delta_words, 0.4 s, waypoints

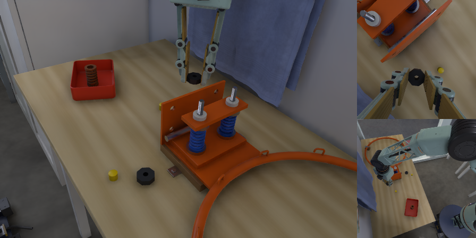R 58 341 613, 0 100 0, -98 0 21, 34. Camera 465, 3 62 78, 100 -5 0

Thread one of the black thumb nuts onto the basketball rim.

R right 31 up 58 near 53 ccw 35 close 6
